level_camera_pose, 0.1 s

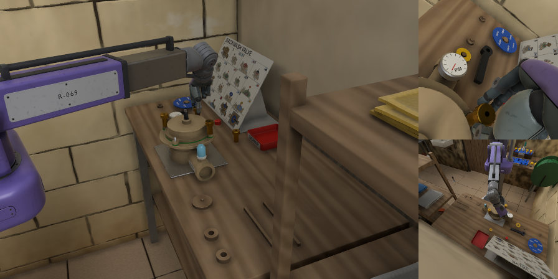R -64 549 1207, 1 99 -10, -21 10 97, 19, tips 15 29 122, 24 63 123, 7 63 123, -8 28 68, -16 30 58. Base. Camera 694, -2 49 87, 100 4 0
R484637552501599490479510597019t500500500i500500500m500500500r500500500l500500500 B500500500

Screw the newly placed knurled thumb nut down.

R484637551497600491532510594005t502518494i498492498m499489495r500500498
